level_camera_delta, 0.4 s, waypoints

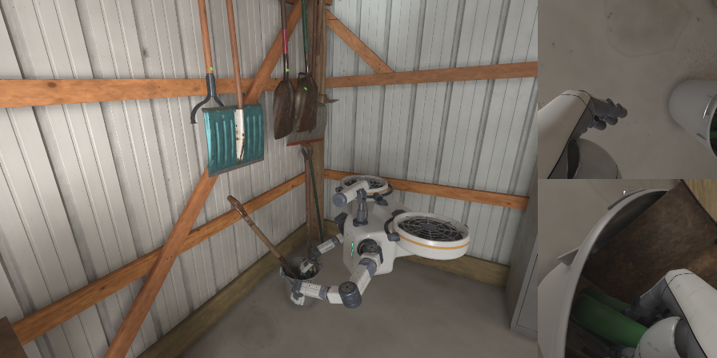R 216 1321 1674, 19 93 32, -93 27 -23, 10, tips 14 31 124, 23 57 127, 4 54 123, -12 52 122, -30 57 110. L 124 1060 1221, 48 36 80, 50 -86 8, 96, tips 15 12 123, 21 -106 124, 4 -106 125, -13 -107 122, -28 -104 102. Camera 1533, -2 31 95, 100 5 0

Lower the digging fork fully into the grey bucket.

R505502502500501499511t500501500i496510502m500515502r501512500l485519500
